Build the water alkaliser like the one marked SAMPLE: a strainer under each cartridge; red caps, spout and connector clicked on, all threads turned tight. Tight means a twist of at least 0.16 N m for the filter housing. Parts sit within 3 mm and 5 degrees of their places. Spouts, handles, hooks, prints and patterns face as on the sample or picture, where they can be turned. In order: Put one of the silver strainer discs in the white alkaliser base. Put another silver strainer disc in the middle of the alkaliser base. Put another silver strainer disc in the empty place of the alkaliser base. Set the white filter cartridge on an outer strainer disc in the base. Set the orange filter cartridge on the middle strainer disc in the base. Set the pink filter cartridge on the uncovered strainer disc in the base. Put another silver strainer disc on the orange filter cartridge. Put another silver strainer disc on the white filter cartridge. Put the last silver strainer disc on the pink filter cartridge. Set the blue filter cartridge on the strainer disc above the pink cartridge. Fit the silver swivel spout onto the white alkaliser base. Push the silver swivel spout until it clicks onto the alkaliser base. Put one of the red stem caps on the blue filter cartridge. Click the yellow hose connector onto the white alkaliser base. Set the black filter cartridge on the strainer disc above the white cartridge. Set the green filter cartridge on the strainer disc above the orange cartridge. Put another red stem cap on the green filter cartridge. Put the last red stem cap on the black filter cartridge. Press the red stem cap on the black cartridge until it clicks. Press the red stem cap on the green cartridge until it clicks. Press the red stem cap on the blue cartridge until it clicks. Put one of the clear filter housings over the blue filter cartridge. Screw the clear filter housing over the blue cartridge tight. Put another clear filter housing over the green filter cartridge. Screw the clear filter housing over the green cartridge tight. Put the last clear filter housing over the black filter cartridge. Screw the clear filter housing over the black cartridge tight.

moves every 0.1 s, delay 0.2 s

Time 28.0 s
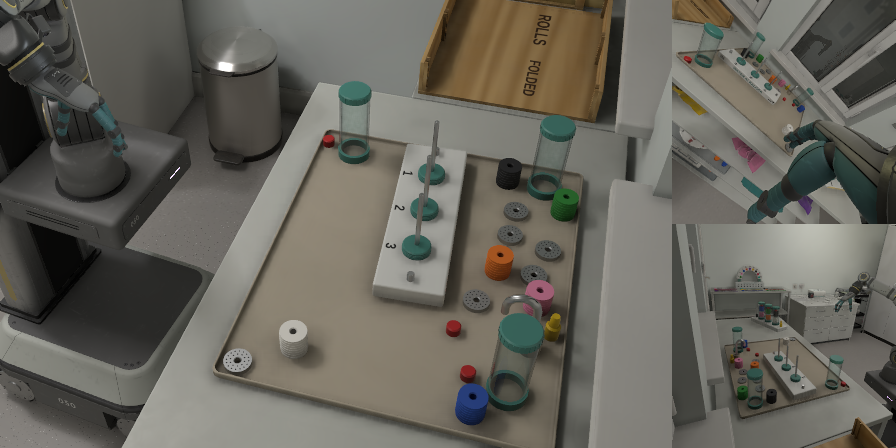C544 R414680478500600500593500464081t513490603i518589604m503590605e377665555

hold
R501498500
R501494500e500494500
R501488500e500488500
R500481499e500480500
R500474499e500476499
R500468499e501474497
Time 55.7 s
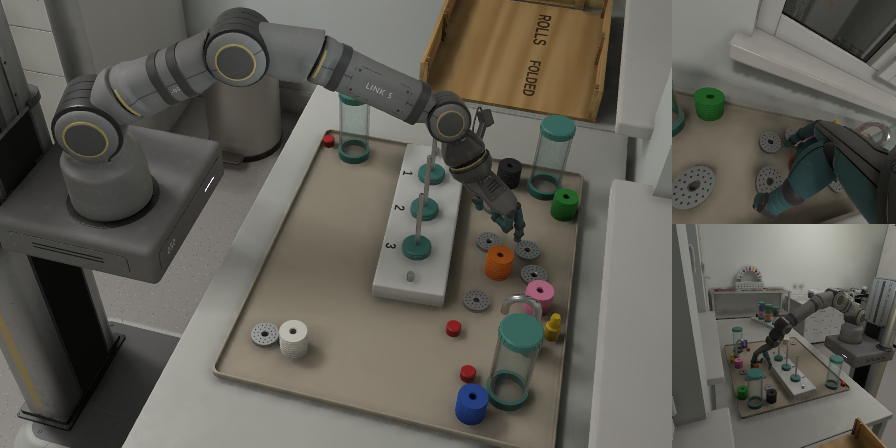C544 R565724482513596525562512423040t513504599i513577602m505536562e466650494

R485473458498531495500t500500499i500500498m500500501
R485476458498532495500t500503498i500498499m500501500
R485483459497531495500t500512497i501488495m500500499
R485494460497530495500t499498499i499501498m500501500
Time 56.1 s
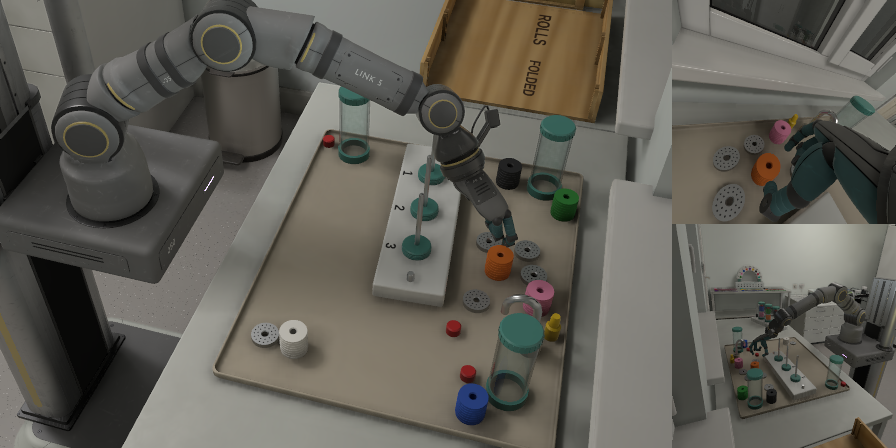C544 R562716470524595520538509408029t513510595i513569597m505536562e464646496

R488512467496530495500t500500499i500500499m500499500
R491529475496530495500t500497498i499502498m500500501
R495543486495529496500t500496498i500503497
R497549493495528496500t500497499
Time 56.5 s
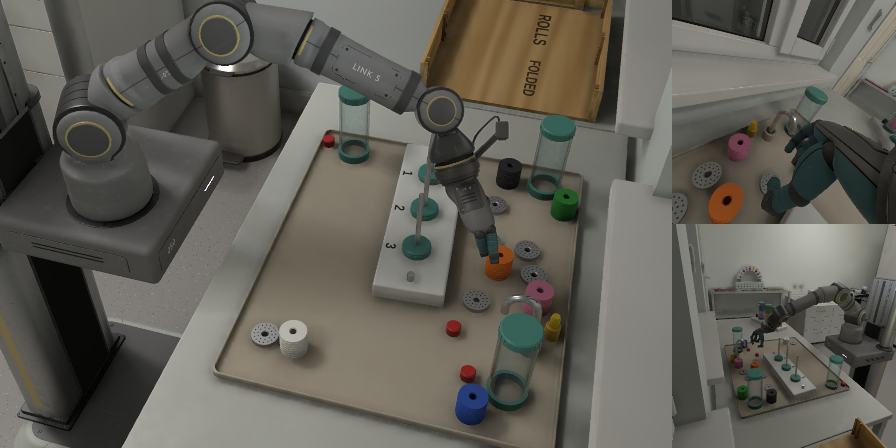C544 R557713457534594507505505400027t513513592i513567594m505537562e464647498

R499546498496523497500
R499538500497517498500
R499523500498510499500
R499512499
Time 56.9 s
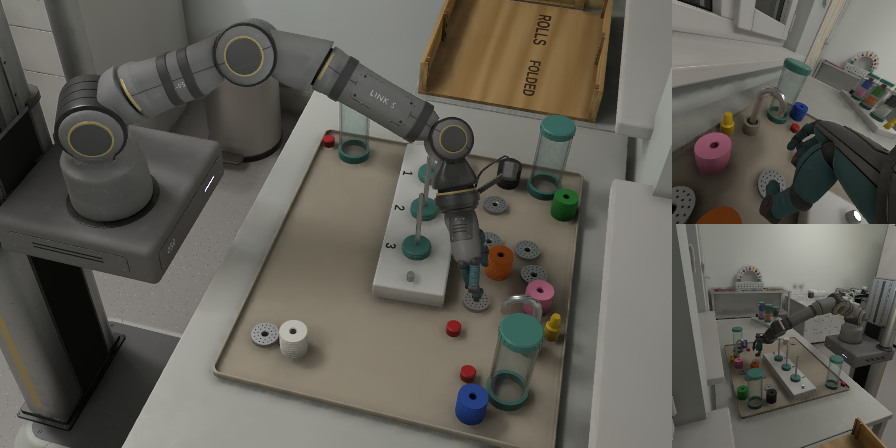C544 R556729453538592489471501404031t513510591i513570591m505537562e472663502

hold
R500500499
hold
hold
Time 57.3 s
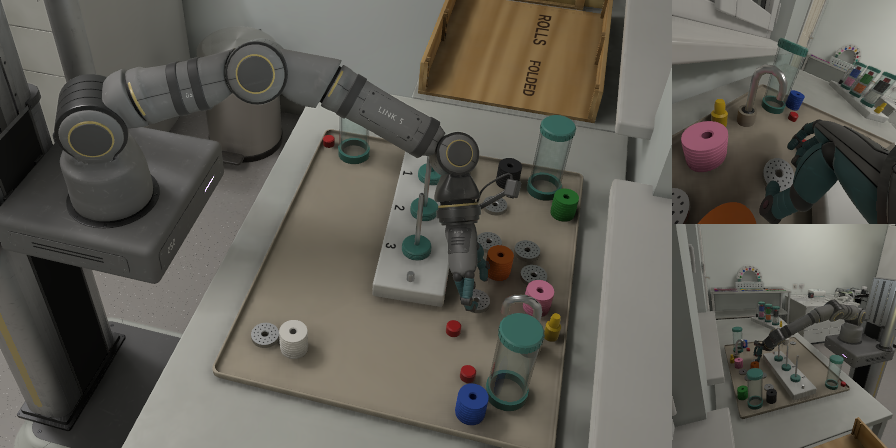C544 R556733453538591485465499406031t513509591i513570591m505537562e473667501

R499505500
R498511500t500502500i500497501
R498517500t500505500i500495501
R499517499i500495500
R499512499t501505500i501495500
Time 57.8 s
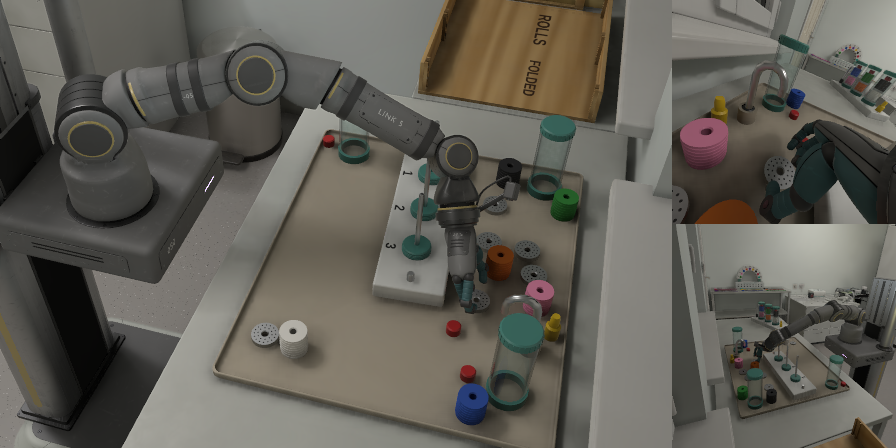C544 R556735453538591485465500406030t513510591i513569591m505537562e473667502

R500506499t501504500i501495500
Rt500498500i501495500
Rt500501499i500498499
Rt499504499i500496498m500500497
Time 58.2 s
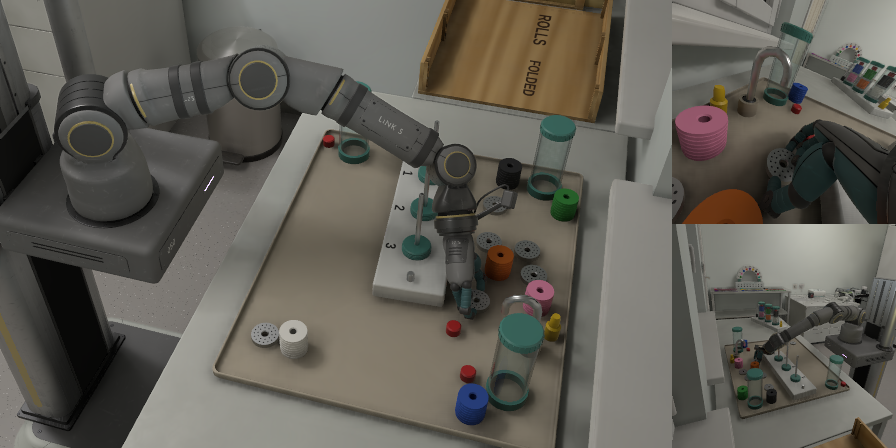C544 R556739453538591485465499406023t514514591i514563592m505537562e473669502

Rt500508499i501494498
R500496500i501494498
R499487499t500508499i501492498m500500497
R500473499
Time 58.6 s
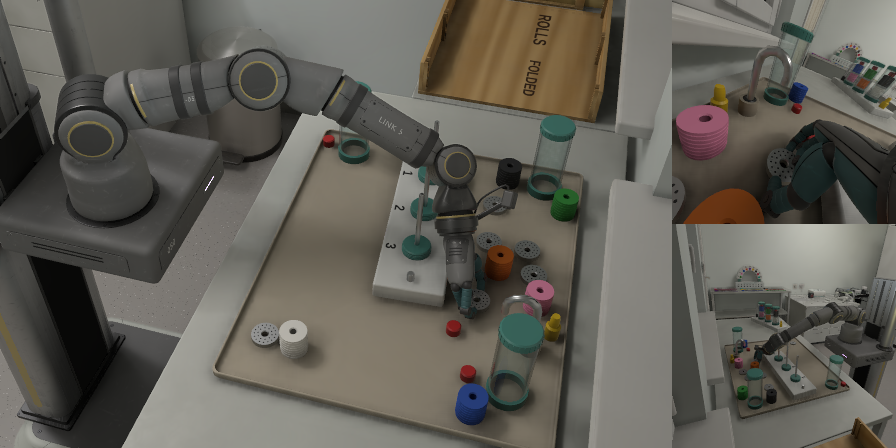C544 R556739453538591485465500406022t514514590i514562591m505537560e473670502

R500457499t500506499i500495499m500500497
R499448503500498500500t500503499i500497499m500500497
R498444508500495500500
R496447520500491500500m500500498
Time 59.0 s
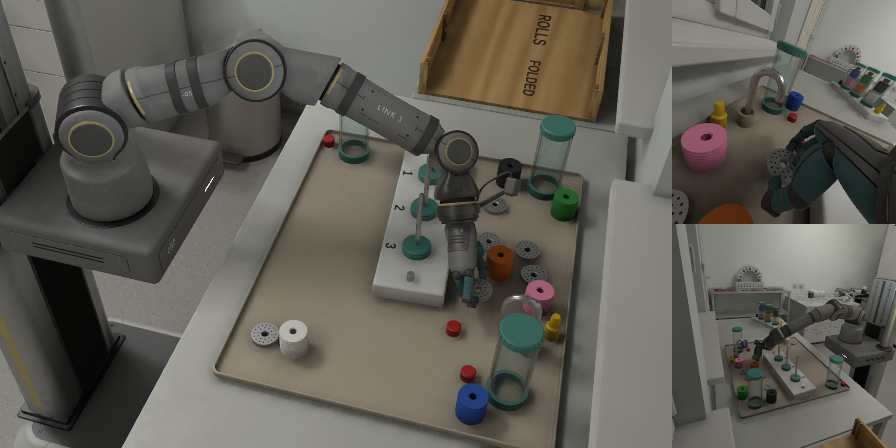C544 R556728453538591486466500406022t513515591i514563591m505537557e472663502

R493451533500486500500
R491457545500482500500t500504499i501495499m500501499
R489462553500478500500i501494499m500501499
R489467557501476500500t500505499i501493498m500501499
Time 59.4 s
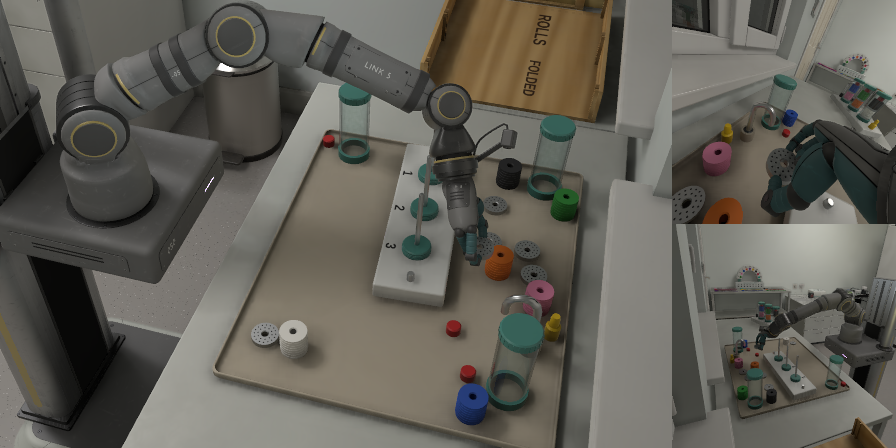C544 R555713460540591490476500403022t513515590i513563591m505537555e467653505

R489470559501475501500t501506499i501492498m500500499
R489474561501475501500t501507499
R488476562500475501500i501491498
R488480563500475500500t500508498m500500499
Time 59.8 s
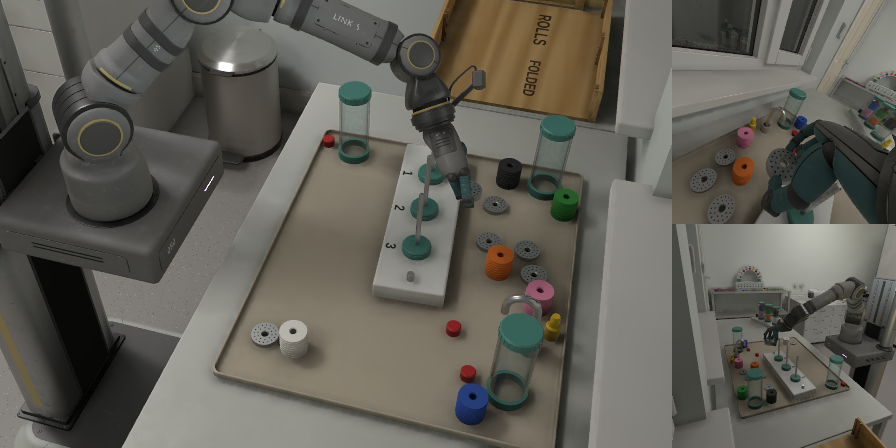C544 R551702479541591501503500400022t513515591i514563591m505538554e455639511

R488483563500476500500
R489489562500477500500
R490496560500480500500t500506499i501493498
R491505551500483500500t500504499i501495499
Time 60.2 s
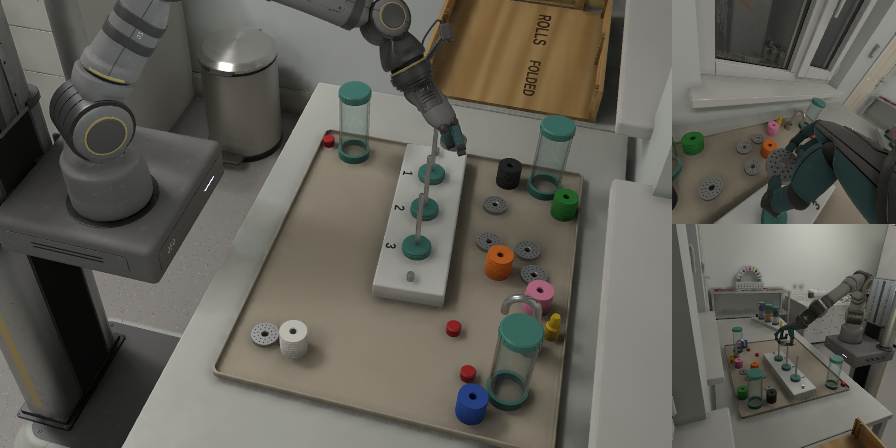C544 R546696500539591512530500405022t513515591i514562592m505538553e444631513

R493513536501488500500t500503499i501496499m500500501
R496514520501492500500
R498510509m500500502
hold
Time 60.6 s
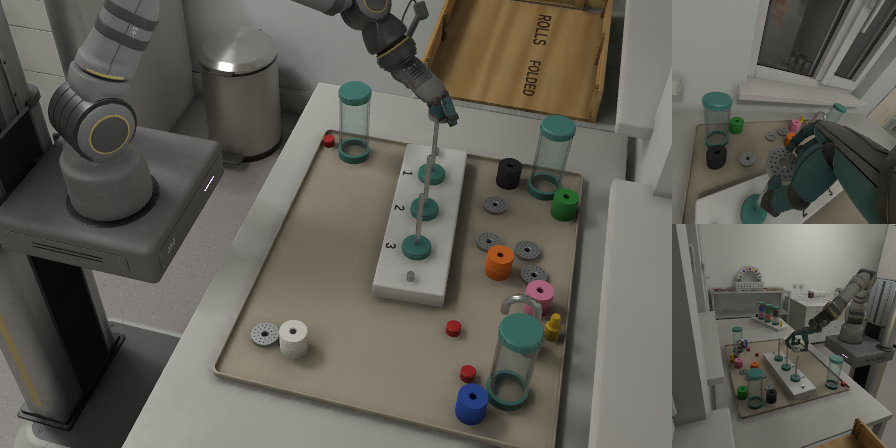C544 R543697517536591519548499412023t513515591i514563592m505538553e439629515

hold
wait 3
R501499498
hold
hold
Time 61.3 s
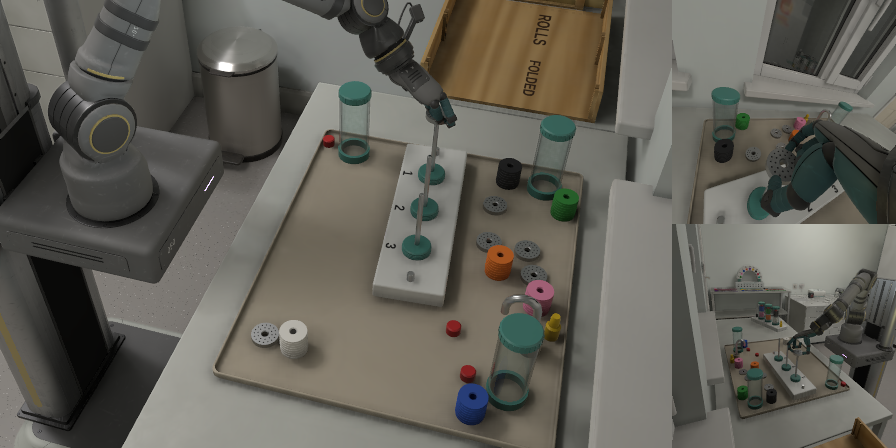C544 R543699518536591520549500413023t513515591i514563592m505538555e439629516

R500500498
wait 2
R499502499
R498505500
R499508500
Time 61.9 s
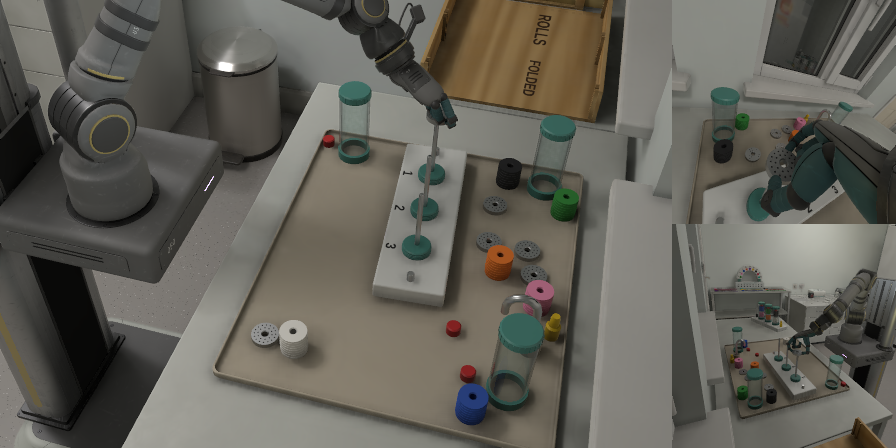C544 R543700518536591520549500413023t513515591i514563592m505538555e440629516

R499510500
R500512499
R500514499
R500521499
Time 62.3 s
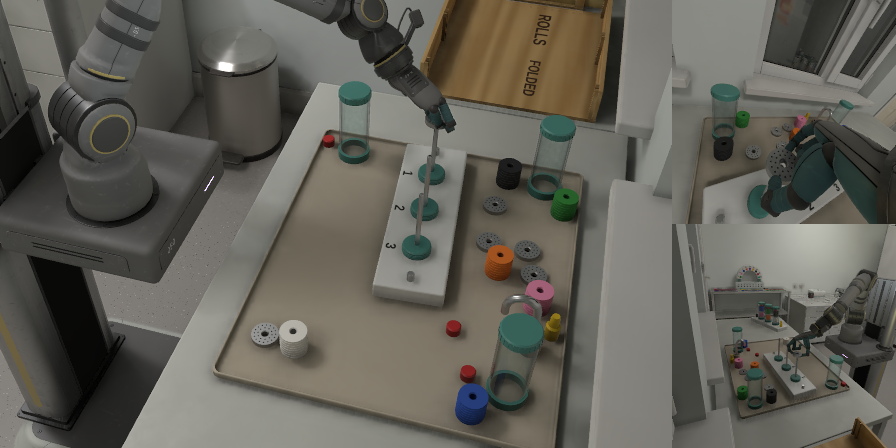C544 R543703518536591520549500413023t513515591i514563592m505538555e440630517

R500528499
R500534499
R500537499
R500539499e513515511
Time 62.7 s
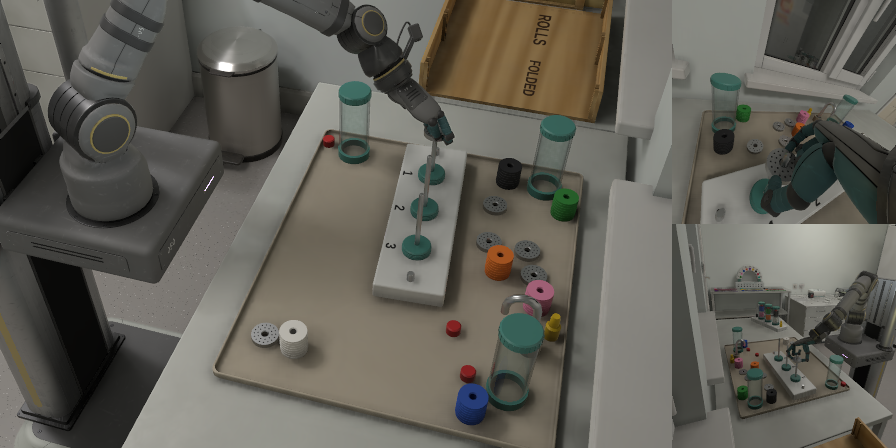C544 R543709518535591520549500413023t513515591i514563592m505538555e442631518

R499539499t500502500i500497499
R499535499t500501500i500499500
R500529499t500499500i500501500
R500518499t500499500i500501500
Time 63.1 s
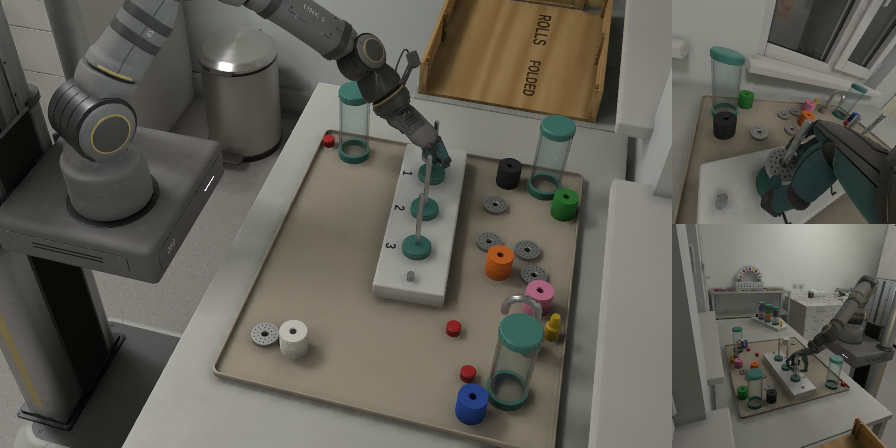C544 R543722518536591520549500413023t513515591i514563592m505538555e446636522

Rt499498500i500502500
Rt499497500i500502500
Rt497495501i499506500m500500501
Rt498494500i499505499m500499504
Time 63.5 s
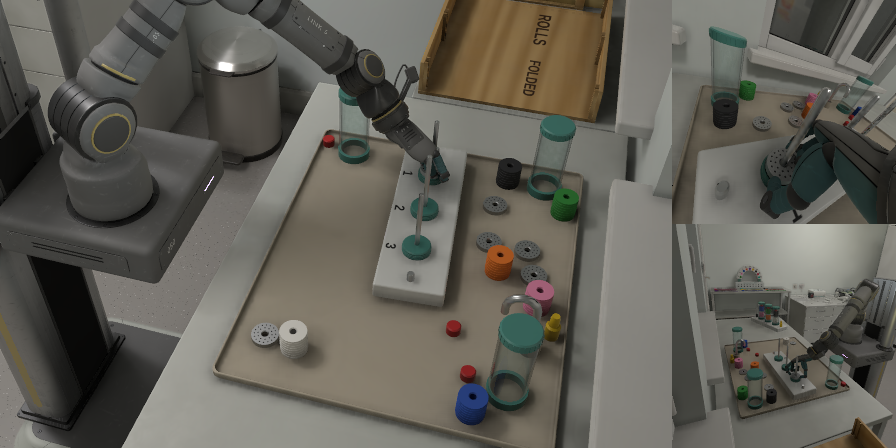C544 R543728518536591520549500413026t513513591i514565592m505538555e448640525

Rt499497500i499503499m500499506
R499498499t502499499m500499506
R497491497
R493481495500499500500t501501500m500500502
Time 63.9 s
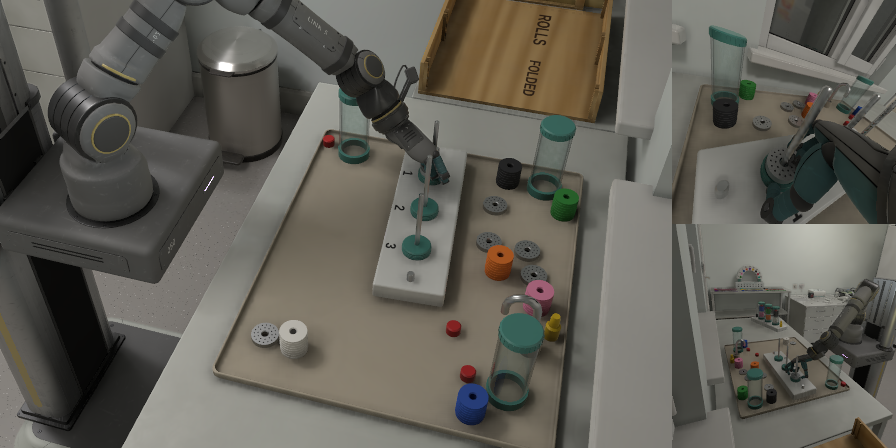C544 R543728518536591520549500413032t511508591i513570591m505537559e448640525

R488465491500495500500
R485453488500489500500m500500501
R488443485500481501500
R495440482500474501500
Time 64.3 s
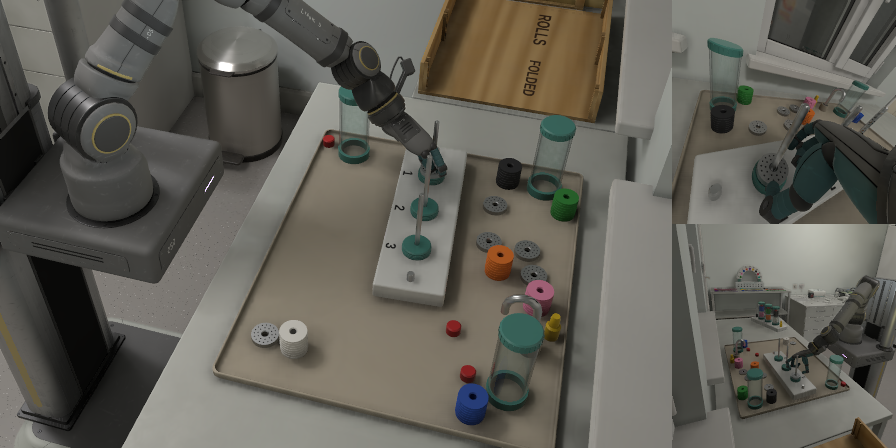C544 R540721517535591521552500414031t513509591i513570591m505536562e445636523

R512446481500470501500
R529457481500468500500
R545478484500467500500
R553498486500466499500
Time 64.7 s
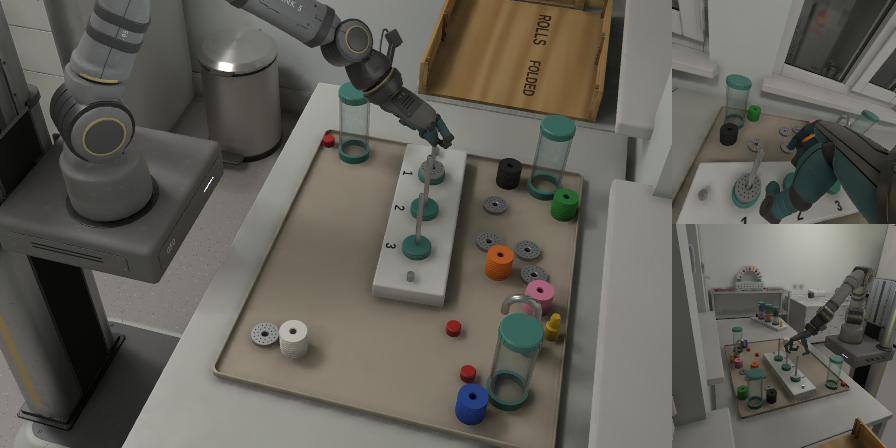C544 R541702511525592531576501435031t513509591i513570591m505536562e438625504

R555517489501466499500
R553530491501466499500
R548542493501467499500
R541552494501468499500
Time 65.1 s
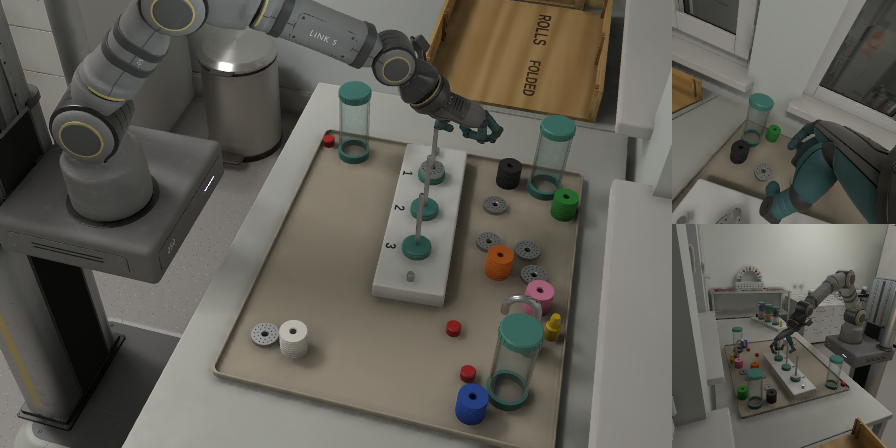C544 R558704508512592538595501469031t513509591i513570591m505536562e453635488

R530560495501472499500
R519563496501477500500
R508558498501485500500
R503546500
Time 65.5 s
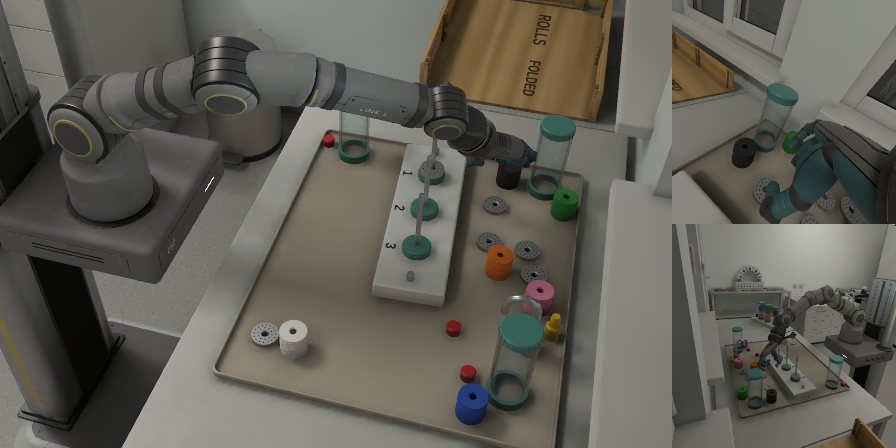C544 R568718507501592540600500498031t513509591i513570591m505536562e465653478

R500528500
hold
R499504500
hold
